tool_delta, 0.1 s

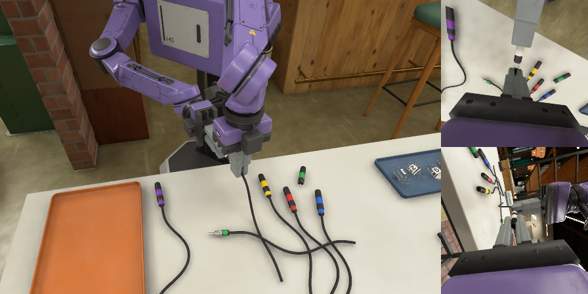R 11 451 488, 45 0 -89, 0 -100 0, 13. L 44 444 425, 0 100 0, 90 0 44, 4. Camera 524, 1 67 74, 100 -1 0

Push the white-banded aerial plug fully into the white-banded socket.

R500500499500500500487 L502499500500500500496
